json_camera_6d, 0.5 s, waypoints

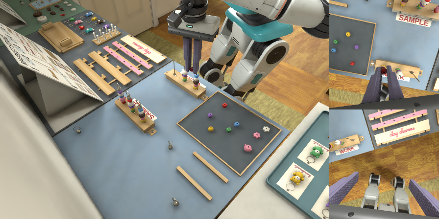R 60 -442 757, 8 64 77, -30 -72 63, 128. L 87 -132 671, 8 64 76, -88 -32 36, 14. Base. Camera 565, -8 -64 -77
{"right": {"position": [0.060, -0.442, 0.757], "rotation": [-0.950, 0.282, -0.134, -0.302, -0.716, 0.629], "gripper": 0.128}, "left": {"position": [0.087, -0.132, 0.671], "rotation": [-0.469, 0.698, -0.540, -0.879, -0.316, 0.356], "gripper": 0.014}, "base": [0.000, 0.000, 0.000]}

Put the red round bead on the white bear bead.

{"right": {"position": [0.060, -0.442, 0.758], "rotation": [-0.950, 0.282, -0.134, -0.301, -0.716, 0.630], "gripper": 0.128}, "left": {"position": [0.064, -0.166, 0.712], "rotation": [-0.470, 0.701, -0.537, -0.879, -0.317, 0.355], "gripper": 0.009}, "base": [0.000, 0.000, 0.000]}
